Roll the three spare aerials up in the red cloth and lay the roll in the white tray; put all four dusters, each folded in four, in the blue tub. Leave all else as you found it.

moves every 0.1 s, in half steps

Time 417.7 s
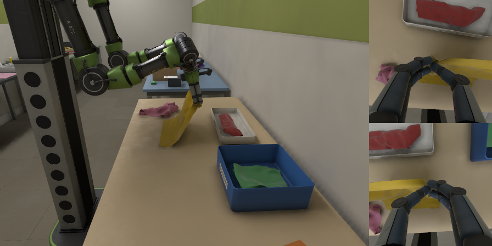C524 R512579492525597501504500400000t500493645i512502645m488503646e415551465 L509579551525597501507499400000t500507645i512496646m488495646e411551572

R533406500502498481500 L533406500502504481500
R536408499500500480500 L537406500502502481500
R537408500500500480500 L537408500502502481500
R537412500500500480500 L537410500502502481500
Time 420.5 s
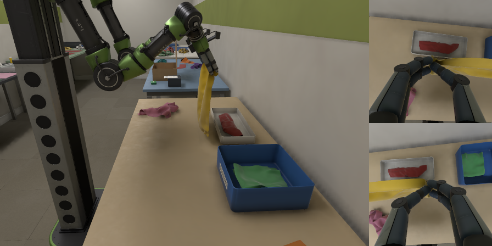C524 R526548492547588502504500400000t500493645i512502645m488503646e428547466 L523548551547588502504500400000t500507645i512496646m488495646e424547571

hold
hold
hold
hold
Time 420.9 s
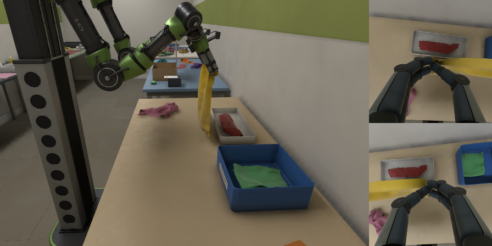C524 R526548492547588502504500400000t500493645i512502645m488503646e428547466 L523548551547588502504500400000t500507645i512496646m488495646e424547571

hold
hold
hold
hold
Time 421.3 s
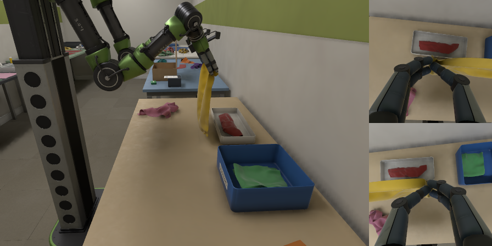C524 R526548492547588502504500400000t500493645i512502645m488503646e428547466 L523548551547588502504500400000t500507645i512496646m488495646e424547571

hold
hold
hold
hold
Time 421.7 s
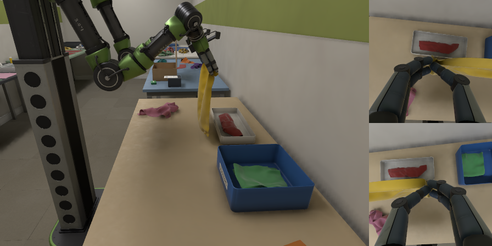C524 R526548492547588502504500400000t500493645i512502645m488503646e428547466 L523548551547588502504500400000t500507645i512496646m488495646e424547571

hold
R496506499499500502500 L496506499
R493514500 L493514500500500503500
R490526500499500504500 L490526500
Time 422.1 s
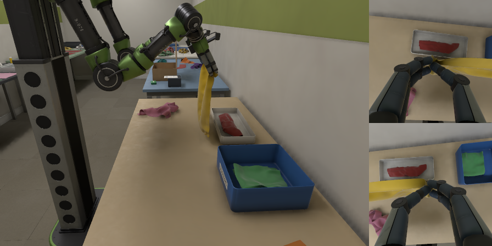C524 R525550492547588502504500400000t500493645i512502645m488503646e428547466 L523550551546589502504500400000t500507645i512496646m488495646e423547571

R486534499 L486534499499500504500
R476542499501500506500 L476544499500500507500
R464548498501500508500 L466546499498500509500
R450548497500500510500 L451548498500500510500
